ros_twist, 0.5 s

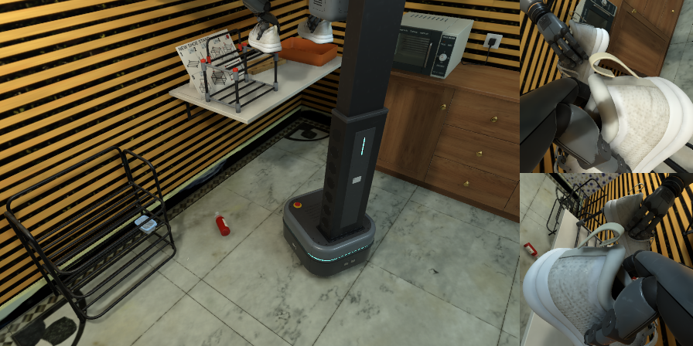R 459 -145 1140, 40 1 -92, -1 100 1, 72, tips 17 6 125, 28 95 126, 6 93 126, -17 92 121. L 456 154 1140, 40 0 -92, 0 100 0, 70, tips 17 4 124, 27 -84 125, 6 -81 125, -15 -79 121. Base. Camera -1153 924 1642, 73 -32 -60, -42 -91 -2

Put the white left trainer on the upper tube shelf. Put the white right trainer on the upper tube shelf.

right_twist: {linear: {x: 0.000, y: 0.001, z: 0.000}, angular: {x: 0.00, y: 0.00, z: 0.00}}
right_gripper: {position: 0.057}
right_thumb: {thumb_x: 0.000, thumb_y: 0.000, thumb_z: 0.000}
right_index: {index_x: 0.000, index_y: 0.000, index_z: 0.000}
right_middle: {middle_x: 0.000, middle_y: 0.000, middle_z: 0.000}
right_ring: {ring_x: 0.000, ring_y: 0.000, ring_z: 0.000}
left_twist: {linear: {x: 0.000, y: 0.000, z: 0.000}, angular: {x: 0.00, y: 0.00, z: 0.00}}
left_gripper: {position: 0.055}
left_thumb: {thumb_x: 0.000, thumb_y: 0.000, thumb_z: 0.000}
left_index: {index_x: 0.000, index_y: 0.000, index_z: 0.000}
left_middle: {middle_x: 0.000, middle_y: 0.000, middle_z: 0.000}
left_ring: {ring_x: 0.000, ring_y: 0.000, ring_z: 0.000}
cmd_vel: {linear: {x: -0.004, y: -0.001}, angular: {z: 0.558}}
